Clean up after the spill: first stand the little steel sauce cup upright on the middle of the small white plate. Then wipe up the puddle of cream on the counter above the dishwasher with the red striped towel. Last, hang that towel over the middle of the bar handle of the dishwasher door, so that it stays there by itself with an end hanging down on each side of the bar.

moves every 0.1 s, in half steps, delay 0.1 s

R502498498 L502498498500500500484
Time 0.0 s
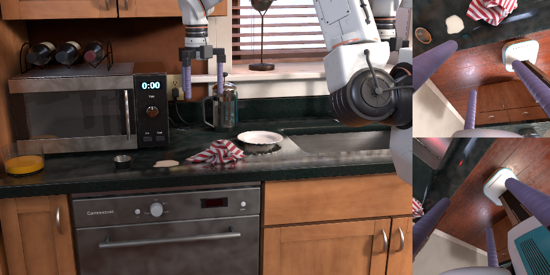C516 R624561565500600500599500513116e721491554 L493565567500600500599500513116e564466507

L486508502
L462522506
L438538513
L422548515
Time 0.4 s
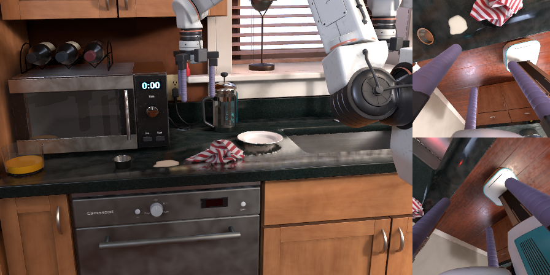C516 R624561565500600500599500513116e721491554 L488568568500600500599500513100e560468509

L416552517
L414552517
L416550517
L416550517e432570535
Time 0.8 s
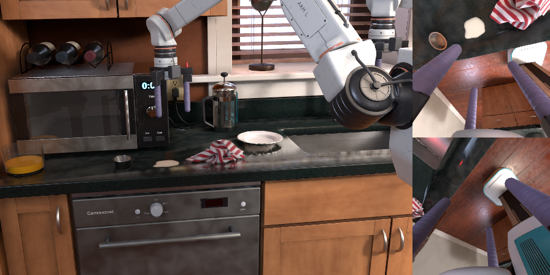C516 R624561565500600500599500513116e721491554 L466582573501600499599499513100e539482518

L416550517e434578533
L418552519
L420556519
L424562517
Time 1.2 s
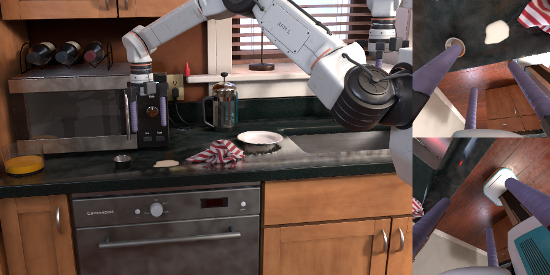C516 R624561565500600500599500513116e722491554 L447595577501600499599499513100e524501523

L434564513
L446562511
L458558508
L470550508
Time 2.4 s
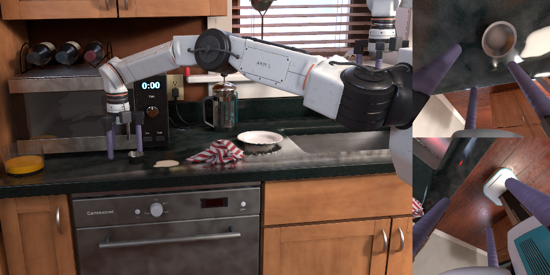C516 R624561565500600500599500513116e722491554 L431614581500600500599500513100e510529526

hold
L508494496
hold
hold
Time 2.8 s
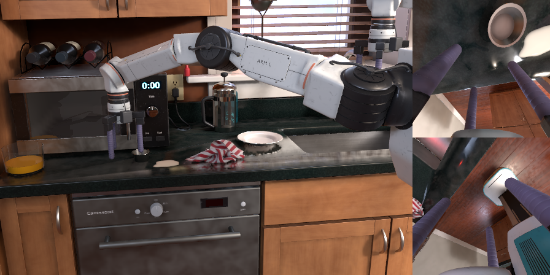C516 R624561565500600500599500513116e722491554 L432614581500600500599500513100e511528526

L504498498
L512496508502510502500
L524494520502520504500
L532492528502528504500
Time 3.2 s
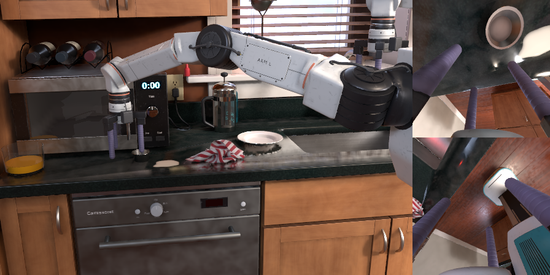C516 R624561565500600500599500513116e722491554 L434614583499600501600501506100e513525527

L534492534502532504500
L534494536504532504500
L532496534504532504490
L528498528502532504500
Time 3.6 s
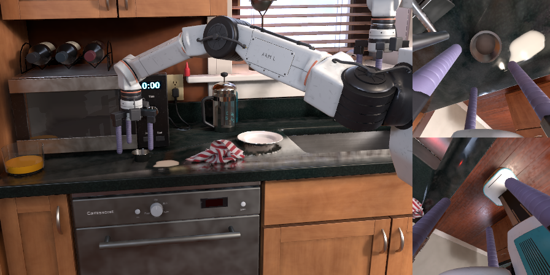C516 R624561565500600500599500513116e722491554 L441613591496600504598504481098e517521529

L524506524502530504500
L518526518502518502500
L514542516
L506544508e504542516
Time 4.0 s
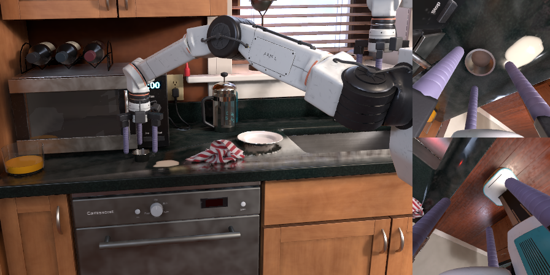C516 R624561565500600500599500513116e721491554 L444617596496600505594506467090e518521531

L502532502
L504514498
L504500498
hold
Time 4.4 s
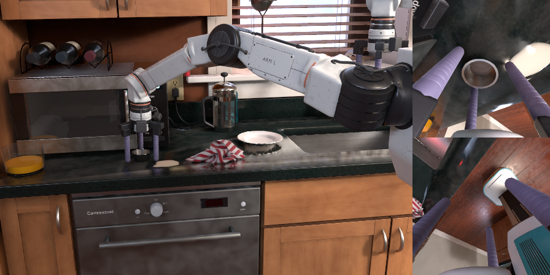C516 R624561566500600500599500513116e722491554 L444624597496600505594506467090e518527533

hold
L502498496500500500462
hold
hold
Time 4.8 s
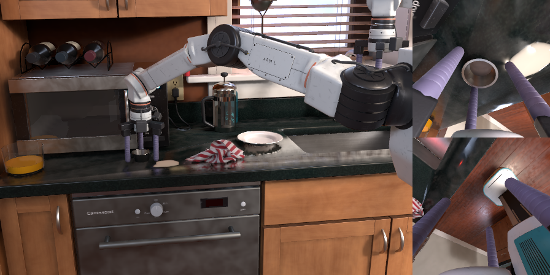C516 R624561565500600500599500513116e722491554 L444624597496600505594506467090e518527533

hold
hold
L504496498
hold
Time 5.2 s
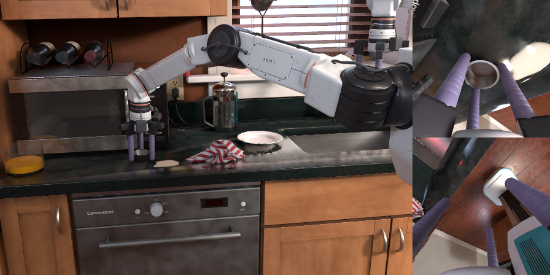C516 R624561565500600500599500513116e722491554 L444624597496600505594506467061e518527533

hold
hold
hold
hold
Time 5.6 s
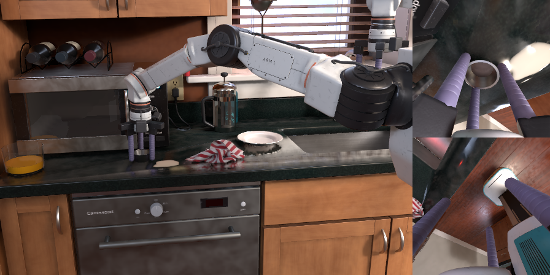C516 R624561565500600500599500513116e722491554 L444624597496600505594506467061e518527533

L504494496
hold
hold
hold
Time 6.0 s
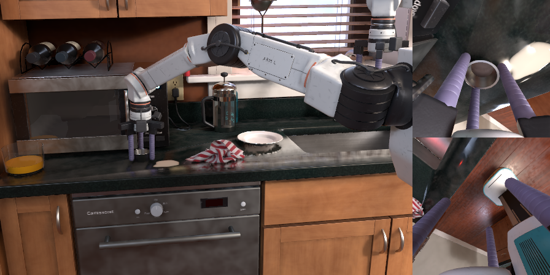C516 R624561565500600500599500513116e722491554 L444624597496600505594506467061e518527533

L508472494
L514446492500498502500
L526422492
L540414492500496500500
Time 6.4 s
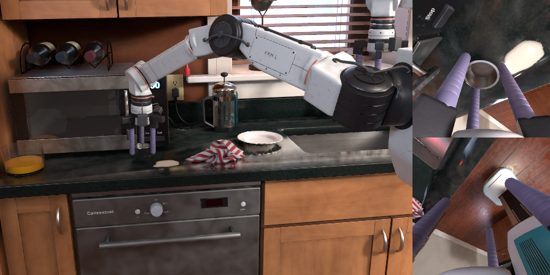C516 R624561566500600500599500513116e722491554 L446616596495600505595506468061e520521532

L562422499500494498500
L580440507498490498500
L592462517498486500500
L600480523498484500500e570462523
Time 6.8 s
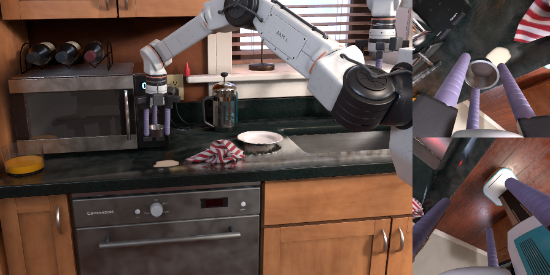C516 R624561565500600500599500513116e722491554 L460601597495600506596507474061e529503530

L602490527498484498500e570476527
L600494529500484498500
L598494531500486500500
L598494533500488500500
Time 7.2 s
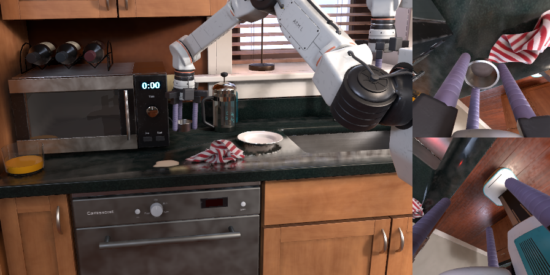C516 R624561566500600500599500513116e721491554 L485600605494600504599507487061e549493535

L596496537500488498500
L594498543500488498500
L593500547500490500500e556514527
L591500547500490500500e556518527
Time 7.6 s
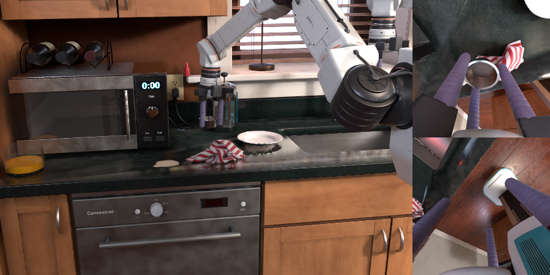C516 R624561565500600500599500513116e721491554 L505600614494600504600507496061e562493540

L589498551500490498500e548524527
L587498553500492500500
L587500553500492500500
L587500555502490500500
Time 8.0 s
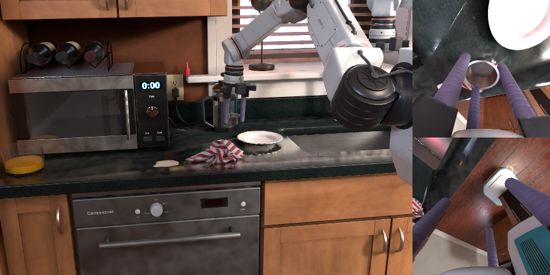C516 R624561565500600500599500513116e721491554 L523600625493600503600507503061e571496544

L585504555502488500500
L581508553502488500500
L573518545500492498500
L558528537500496498500
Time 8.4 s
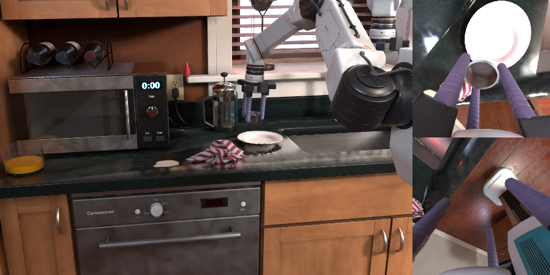C516 R624561565500600500599500513116e721491554 L541602637493600503599507511061e580503548

L540536528502496500500
L524534516
L512518504
hold
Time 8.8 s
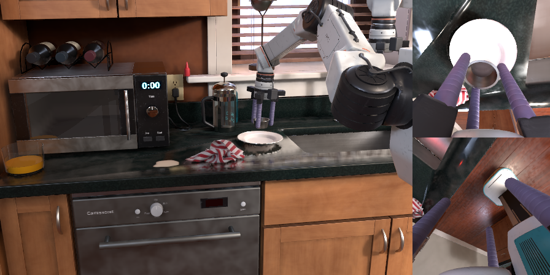C516 R624561566500600500599500513116e721491554 L549610643493600502599506514061e582511552

hold
hold
L500498498
hold
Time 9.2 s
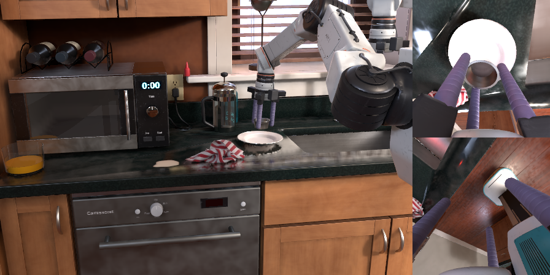C516 R624561565500600500599500513116e721491554 L549610643493600503599506514061e582511553

L500508498
L498522498
L498532500
L498534500e496534514
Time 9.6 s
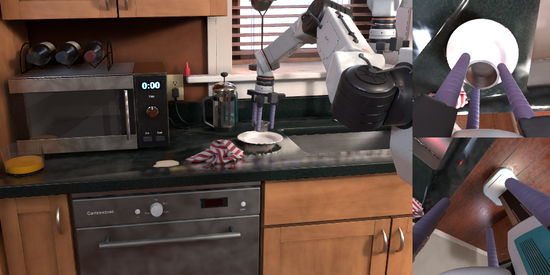C516 R624561565500600500599500513116e721491554 L549613643493600503599506514061e582513553

L498532500e496532512
L498526500e496530510
L498520498
L500514498
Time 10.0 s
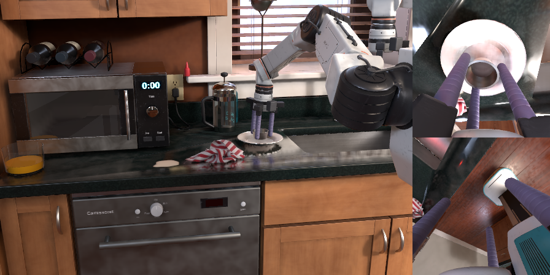C516 R624561566500600500599500513116e721491554 L548621644493600503599506514061e582518555

L500508498500500500515
hold
L500498496
hold
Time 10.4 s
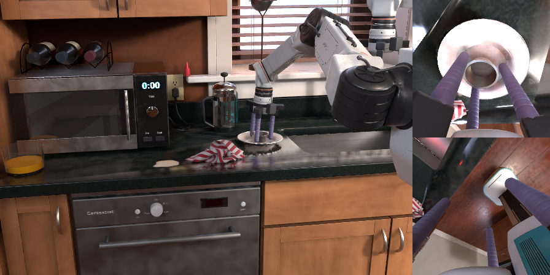C516 R624561565500600500599500513116e721491554 L548622644493600502599506514077e581519556

hold
L502498498
hold
hold
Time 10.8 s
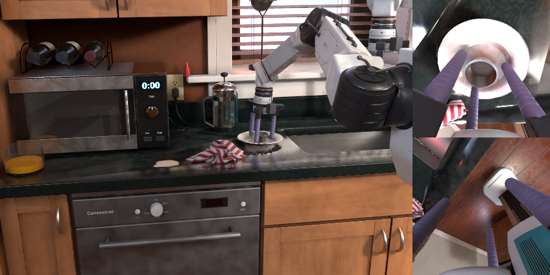C516 R624561565500600500599500513116e721491554 L548622644493600502599506514077e582519556

hold
hold
hold
L498498496
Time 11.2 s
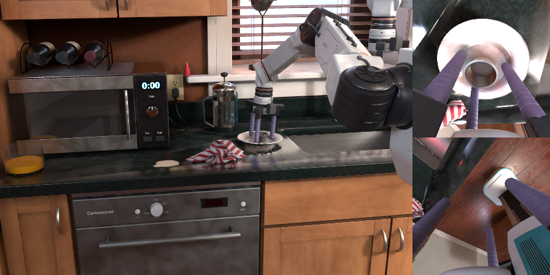C516 R624561565500600500599500513116e721491554 L548622644493600502599506514077e582519556

hold
L498498498
L500498498
hold
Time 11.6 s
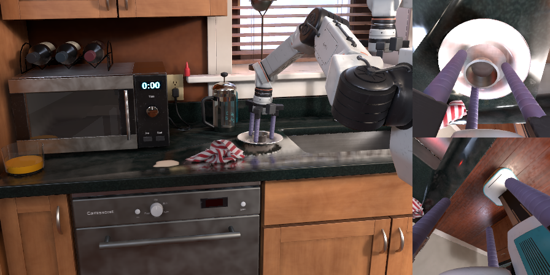C516 R624561565500600500599500513116e721491554 L548623644493600503599506514077e581519556

L502492496
L502468496
L500440494500498500500
L490420482500492498500
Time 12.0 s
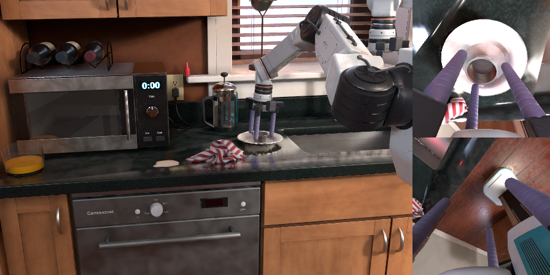C516 R624561566500600500599500513116e721491554 L548618644493600503599506514077e581518555

L474416468500484498506
L453434453500482498500
L439458443500482498500
L435482441498476496500e480476486
